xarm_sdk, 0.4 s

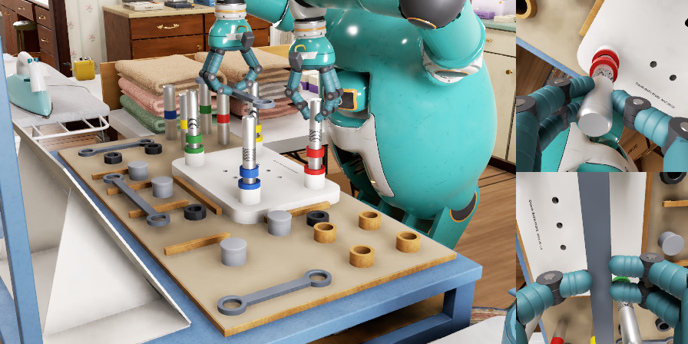R 425 0 214, 0 0 -100, 100 1 0, 12, tips 0 -16 129, 12 13 130, -12 13 131. L 311 123 188, -6 6 -100, 50 -87 -8, 13, tips 0 15 143, 12 -14 145, -12 -17 145. Base. Camera 1012 1100 516, -47 -81 -35, -86 51 0
right.set_servo_cartesian([424.6, -0.2, 214.2, -179.9, -0.1, 90.6])
right.set_gripper_position(80)
right.move_thumb(0.0, -16.0, 128.9)
right.move_index(11.5, 13.0, 130.5)
right.move_middle(-11.5, 13.0, 130.6)
left.set_servo_cartesian([311.0, 122.7, 187.5, -175.5, 1.2, 29.9])
left.set_gripper_position(89)
left.move_thumb(0.0, 14.6, 143.4)
left.move_index(11.5, -14.3, 145.3)
left.move_middle(-11.5, -17.1, 145.5)
base.move(0.0, 0.0, 0.0)

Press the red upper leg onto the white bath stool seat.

right.set_servo_cartesian([424.7, -0.1, 214.5, -179.9, -0.1, 90.6])
right.set_gripper_position(2)
right.move_thumb(0.0, 6.0, 113.3)
right.move_index(11.5, -6.9, 117.5)
right.move_middle(-11.5, -7.0, 117.6)
left.set_servo_cartesian([311.4, 122.1, 157.8, -175.6, 1.2, 29.9])
left.set_gripper_position(0)
left.move_thumb(0.0, -18.9, 121.7)
left.move_index(11.5, 12.5, 131.4)
left.move_middle(-11.5, 12.8, 130.5)
